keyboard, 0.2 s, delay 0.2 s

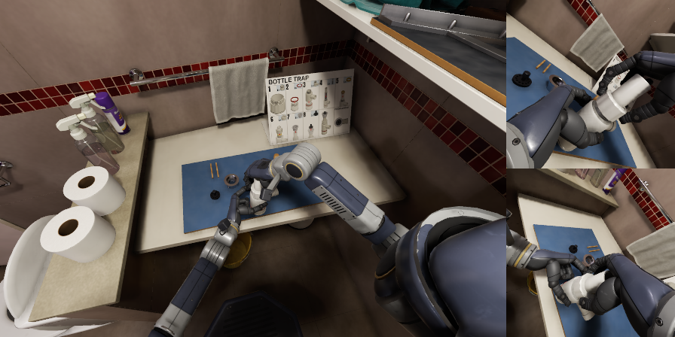R 18 563 357, 3 100 2, -79 1 61, 43, tips 14 17 125, 24 75 126, 6 75 125, -10 42 57, -22 41 51. L 18 623 362, 87 14 47, 48 0 -88, 51, tips 15 -10 124, 24 -75 125, 6 -76 125, -10 -43 56, -22 -42 51. Base. Head -14 52. Camera 1519, 0 79 61, 100 0 0

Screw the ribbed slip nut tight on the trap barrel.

R> e23 x15 L> x15
